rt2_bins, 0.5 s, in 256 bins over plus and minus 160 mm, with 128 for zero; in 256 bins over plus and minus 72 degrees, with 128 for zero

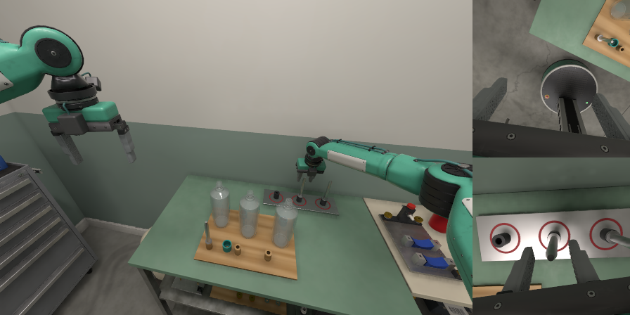R 796 -367 154, 25 -3 -97, -13 -99 -1, 44. L 514 274 479, 0 0 -100, 0 -100 0, 110. Base. Camera 146 -5 704, 84 -5 -54, -6 -100 0

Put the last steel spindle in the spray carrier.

0 108 170 191 128 128 128 152 128 128 128 128 128 128 0 128 128 128
